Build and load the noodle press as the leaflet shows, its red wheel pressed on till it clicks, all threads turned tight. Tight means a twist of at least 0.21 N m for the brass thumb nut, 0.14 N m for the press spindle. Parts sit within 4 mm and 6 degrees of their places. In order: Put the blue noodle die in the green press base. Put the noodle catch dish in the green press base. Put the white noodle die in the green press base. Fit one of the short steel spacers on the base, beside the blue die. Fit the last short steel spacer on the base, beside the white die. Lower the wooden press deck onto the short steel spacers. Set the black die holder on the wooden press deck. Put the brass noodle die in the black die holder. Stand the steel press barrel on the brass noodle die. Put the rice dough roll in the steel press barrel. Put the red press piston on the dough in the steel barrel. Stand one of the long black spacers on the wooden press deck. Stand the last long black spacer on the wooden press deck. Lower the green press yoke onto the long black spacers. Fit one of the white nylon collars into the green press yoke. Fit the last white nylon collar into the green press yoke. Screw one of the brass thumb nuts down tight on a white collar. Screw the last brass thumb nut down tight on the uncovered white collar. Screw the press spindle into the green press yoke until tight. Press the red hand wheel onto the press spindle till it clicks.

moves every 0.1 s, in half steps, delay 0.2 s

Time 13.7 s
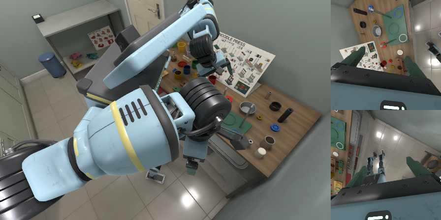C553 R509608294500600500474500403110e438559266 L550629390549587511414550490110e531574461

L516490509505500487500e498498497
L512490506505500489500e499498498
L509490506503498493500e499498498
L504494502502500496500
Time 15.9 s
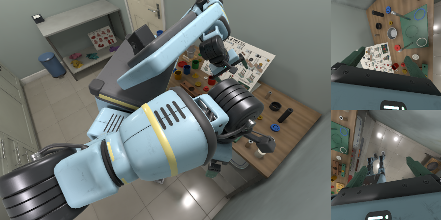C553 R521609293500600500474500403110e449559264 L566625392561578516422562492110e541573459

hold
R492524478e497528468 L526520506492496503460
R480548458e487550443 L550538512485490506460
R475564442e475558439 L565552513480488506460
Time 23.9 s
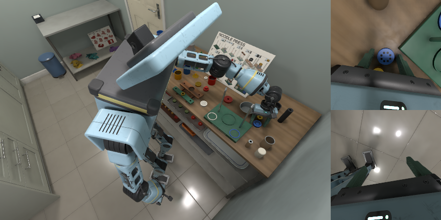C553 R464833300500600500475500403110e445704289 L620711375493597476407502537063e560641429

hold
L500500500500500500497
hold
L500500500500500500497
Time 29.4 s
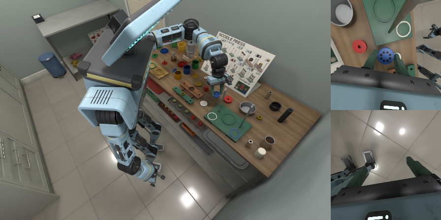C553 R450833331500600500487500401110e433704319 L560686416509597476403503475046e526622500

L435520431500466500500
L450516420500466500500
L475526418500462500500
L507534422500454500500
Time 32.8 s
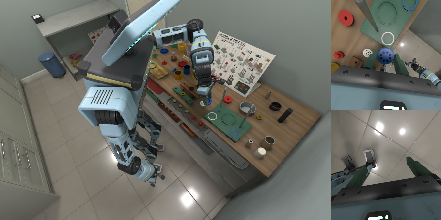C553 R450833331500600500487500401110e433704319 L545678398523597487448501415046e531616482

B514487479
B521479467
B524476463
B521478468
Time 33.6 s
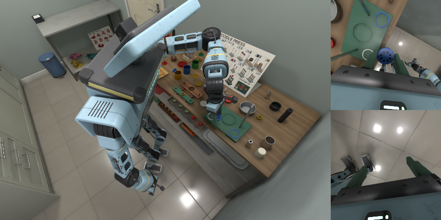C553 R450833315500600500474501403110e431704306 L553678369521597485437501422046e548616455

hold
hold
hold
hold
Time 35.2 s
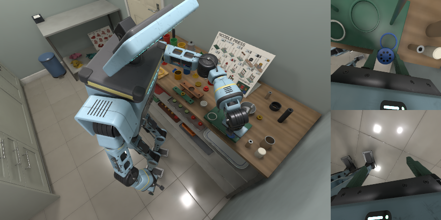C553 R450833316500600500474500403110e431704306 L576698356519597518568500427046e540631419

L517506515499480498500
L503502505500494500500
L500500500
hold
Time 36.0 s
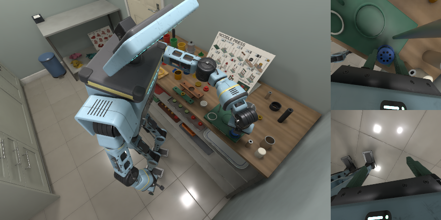C553 R450833316500600500474500403110e431704306 L581701360513597521585500448046e538634416

L502516499
L500510500
hold
hold
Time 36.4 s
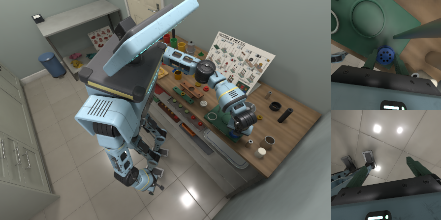C553 R450833316500600500474500403110e431704306 L582705360513597521585500448046e537637414

L500500500500500500514
hold
hold
hold
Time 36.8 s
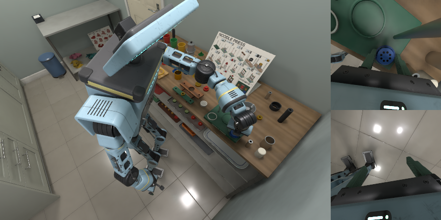C553 R450833316500600500474500403110e431704306 L582705360513597521585500448059e537637414

L494488495500502500500
L481464484502506499500
L462452470503514498500
L441456453503522498500
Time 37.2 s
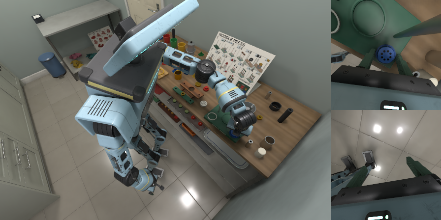C553 R450833316500600500474500403110e431704306 L581703359514597521584500446060e537636414

L434460465505526497500
L441452502504530495500
L454448539504532495500e533448562
L471448567505530497500
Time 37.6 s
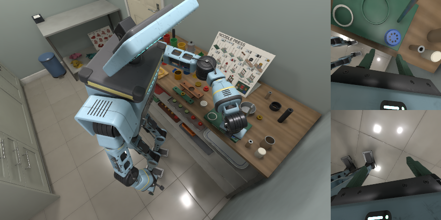C553 R450833316501600500474500403110e431704306 L568693352520596522574500433060e538630413

L484448582505528497500
L502448587505528497500
L520446586504528495500
L544446574504530495500
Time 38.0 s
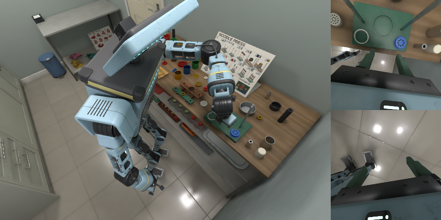C553 R450833316501600500474500403110e431704306 L562682367529594519556499417060e545619430

L564446560504530495500
L578452546504528495500
L587462537502528496500
L593486536501530494500
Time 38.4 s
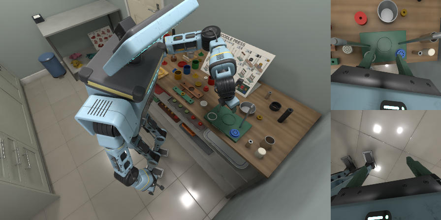C553 R450833316501600500474500403110e431704306 L573670382537592514536499407060e547611449

L592510538502530492500
L584534541502532492500
L576552540500532493500
L566566539500530493500e499534537
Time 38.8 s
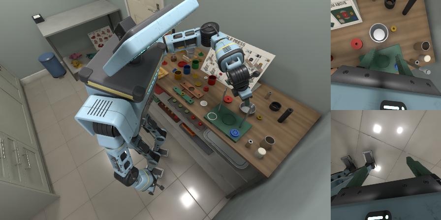C553 R450833316500600500474500403110e431704306 L593668390543590506514500401060e547611459

L558570538500528493500
L551574535500526493500
L543572531499522496500
L532554522499518496500
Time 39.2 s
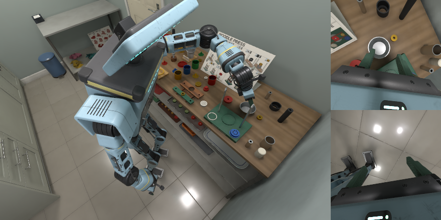C553 R450833316501600500474500403110e431704307 L608683398548588496491500400060e547619468

L520534515499512496500
L507516507
L501504502
hold
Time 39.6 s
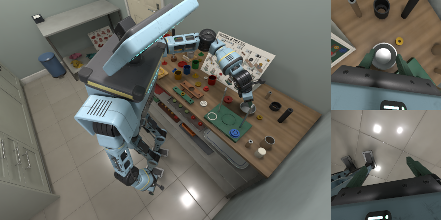C553 R450833316500600500474500403110e431704307 L614693403550586490480501402060e547626471

hold
L500500500500500500540
L500500500500500500540
L500500500500500500540
L500500500500500500528
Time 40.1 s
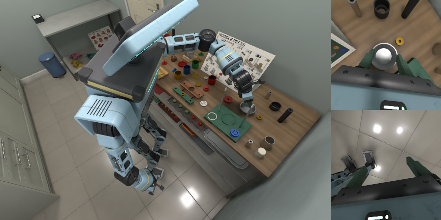C553 R450833316500600500474500403110e431704307 L614694403550586490480500402068e547627471

hold
hold
L500506500
L500522500
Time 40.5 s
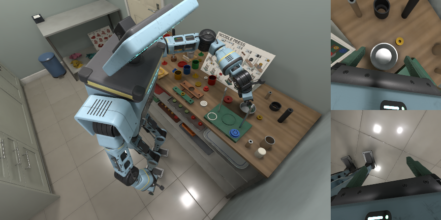C553 R450833316500600500474500403110e431704307 L614694403550586490479500402110e547627471

L500538500501500502500
L500542500
L499538498
L499534498
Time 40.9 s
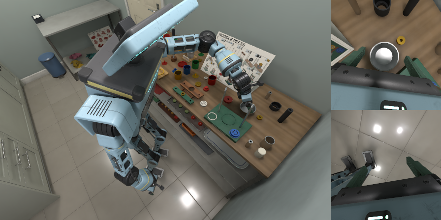C553 R450833316500600500474500403110e431704307 L614698403549586490480501402110e547629471

L500528500e503508493
hold
L500502500
L500498500
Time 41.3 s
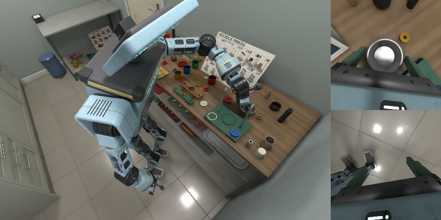C553 R450833316500600500474500403110e431704306 L614706403549587490479501402110e547633469

hold
hold
L500500500500500500497
hold
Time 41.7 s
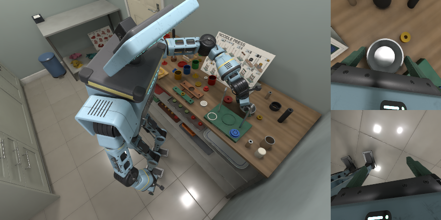C553 R450833316500600500474500403110e431704306 L614706403549587490479501402110e547632469

L500500500500500500497
hold
L500500500500500500497
hold
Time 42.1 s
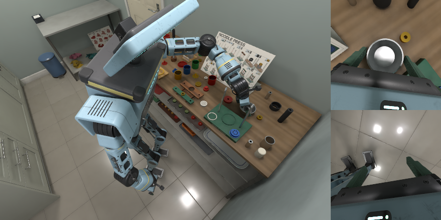C553 R450833316500600500474500403110e431704306 L614706403549587490479501402105e547632469

L500500500500500500497
hold
L500500500500500500497
hold
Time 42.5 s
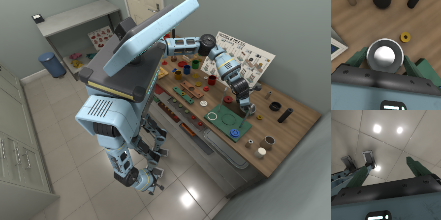C553 R450833316500600500474500403110e431704306 L614706403549587490479501402099e547632469

L500500500500500500497
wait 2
L500482500
L500456500
L500434500
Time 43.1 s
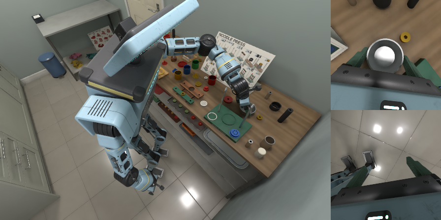C553 R450833316500600500474500403110e431704306 L614706403549587490479501402096e547632469

L500426500
L500434500
L500448500
L500468500
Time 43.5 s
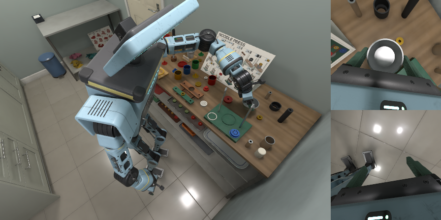C553 R450833316501600500474500403110e431704306 L614692403549586490479501402096e547626471

hold
hold
hold
hold
B499501502
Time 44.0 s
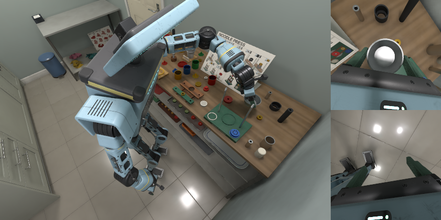C553 R450833316500600500474500403110e431704306 L614686403549587490480501402096e547623472

B493507510
B485515523
B479521533
B477523535
B480520530
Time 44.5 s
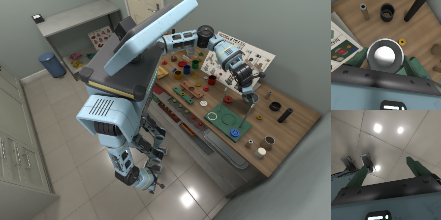C553 R450834320500600501478501403110e431704309 L612686411549587492483501401096e542623479

B488512519
hold
hold
hold
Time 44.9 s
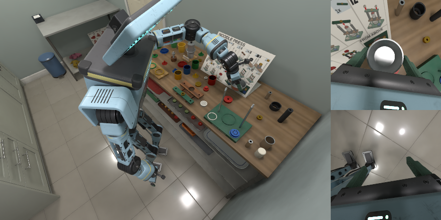C553 R451833332501600500486500401110e433704319 L602686439550586496492500400096e528623499

hold
hold
hold
hold
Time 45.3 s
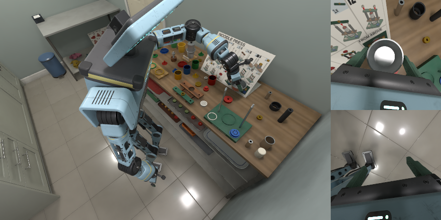C553 R451833331500600500486500401110e433704319 L603686437550587496492501400096e528623498

L495484475500490500500
L485464450500480500500
L480450429500474500500
L479446420500470500500
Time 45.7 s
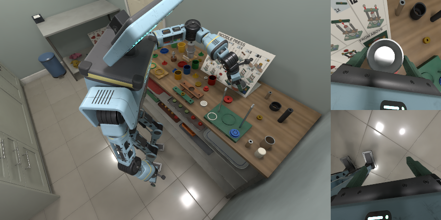C553 R451833331500600500486500401110e433704319 L603685435550587498495501400096e529623496

L475444418500468500500
L471442420500466500500
L469442420500466500500
L464444420501468502500
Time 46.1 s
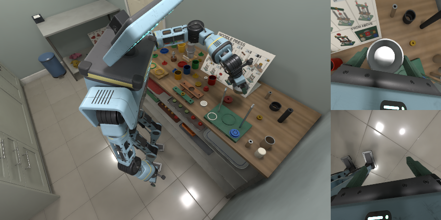C553 R451833331500600500486500401110e433704319 L598674419549587508517500401096e532617480

L460442421501468502500
L456446423500468500500
L454468423500466500500
L455498424500468500500
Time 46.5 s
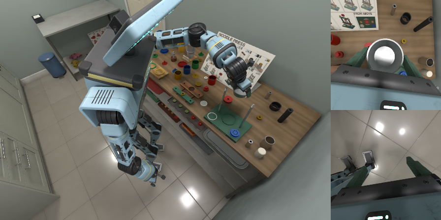C553 R451833331500600500486500401110e433704319 L590661401545587521541501409096e531611459

L469546448502478499500
L485586474502488499500
L495606493
L500606500
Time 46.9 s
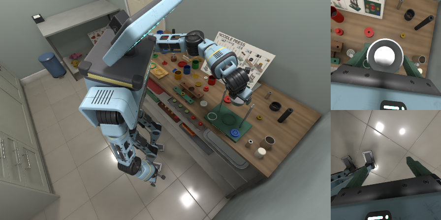C553 R451833331500600500486500401110e433704319 L580661386539587530560501420096e526613439

L500602500
L499594498
L500572500
L501550502
